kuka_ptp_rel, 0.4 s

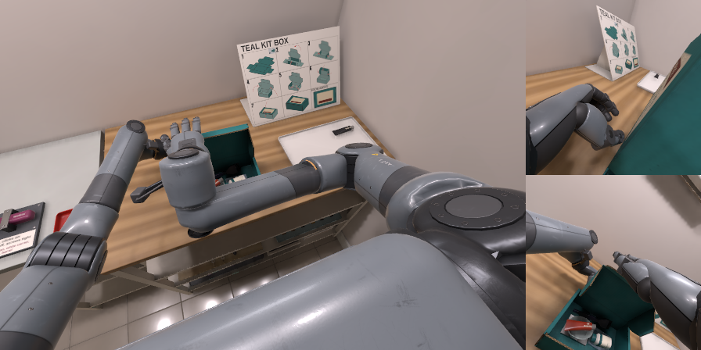R joints 43 30 -70 127 -3 -104 85, 475 22 1071, 28 -1 -96, 96 -6 28, 28, tips 58 103 74, 33 143 96, 6 153 102, -22 145 95. L joints 44 14 -23 51 87 -68 -17, 613 -4 903, -49 -58 -65, -77 64 0, 28, tips 17 -25 124, 26 -69 125, 6 -69 125, -15 -70 121. Torso joints 756. Base. Camera 115 -25 1497, 51 -20 -84, -36 -93 0

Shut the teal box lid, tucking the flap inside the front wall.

R: PTP_REL {A1 6.26, A2 -1.54, A3 13.51, A4 -7.47, A5 16.73, A6 0.78, A7 -9.25}
R: GRIP(28.4)
R: SET_ring({ring_x -0.2, ring_y -0.5, ring_z 0.1})
L: PTP_REL {A1 -0.25, A2 0.14, A3 -0.03, A4 0.59, A5 -0.08, A6 0.00, A7 0.29}
L: GRIP(28.8)
